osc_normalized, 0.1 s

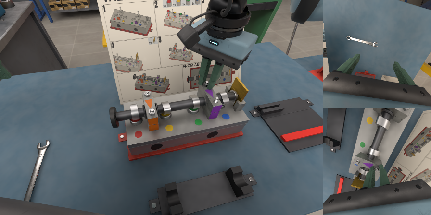R 503 -59 984, 0 0 -100, 55 83 0, 14. L 362 336 1038, -1 1 -100, 94 35 -1, 96. Base. Head 8 51. Camera 212 11 1231, 62 8 -78, 13 -99 0

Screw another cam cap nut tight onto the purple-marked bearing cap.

[0.001, -0.002, -0.002, 0.005, -0.002, 0.007, 0.57, 0.000, 0.000, 0.000, 0.000, 0.000, 0.000, -0.74, 0.000, 0.000, 0.000, 0.000, 0.000]
